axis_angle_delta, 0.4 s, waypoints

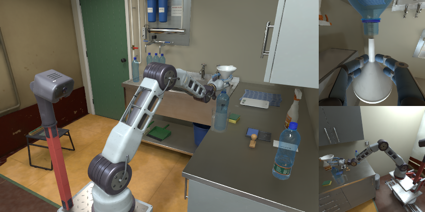R 1119 -234 1267, 95 -26 17, 27 96 -1, 13, tips 18 -14 147, 18 15 146, -18 36 146, -18 -35 146. Base. Camera -224 -475 1638, 82 42 -39, 46 -89 -1

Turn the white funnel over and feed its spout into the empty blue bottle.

position: -0.2 0.0 -0.5; gripper: 0.0; thumb: 0.1 0.7 -0.3; index: 0.0 -1.1 -0.4; middle: 0.0 -0.9 -0.1; ring: 0.0 0.9 -0.1
base: 0.0 0.0 0.0
